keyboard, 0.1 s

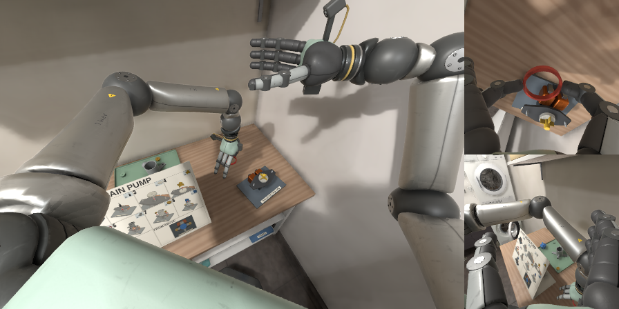R 50 135 346, -99 7 9, 9 2 100, 126, tips 0 -75 145, 23 74 147, 0 74 147, -23 74 147. L -6 604 482, 0 100 0, 52 0 86, 48, tips 0 35 132, 23 -92 138, 0 -31 130, -23 -91 137. Base. Camera 738, 0 76 65, 100 0 0

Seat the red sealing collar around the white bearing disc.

L> d25 r1 s9 q1 x15
